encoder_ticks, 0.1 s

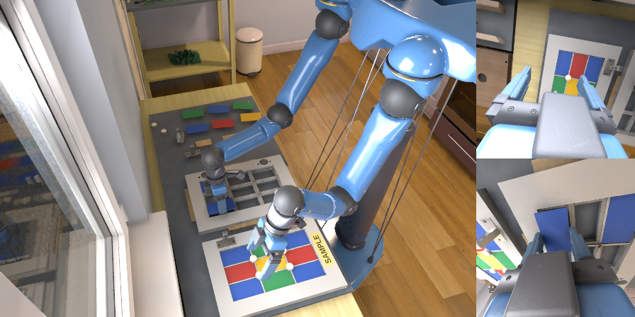R joints -27 34 64 8 -96 27, 565 62 59, -4 13 -99, 1 -99 -13, 54. L joints 22 18 118 1 -112 -22, 528 397 219, 37 14 -92, 3 -99 -14, 94. Torso joints 711. Base. Camera 701 870 1152, -17 -67 -72, -96 26 -1
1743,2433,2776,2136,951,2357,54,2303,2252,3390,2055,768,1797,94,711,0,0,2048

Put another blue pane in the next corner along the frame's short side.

1744,2432,2773,2136,954,2355,44,2303,2253,3390,2056,768,1797,94,711,0,0,2048
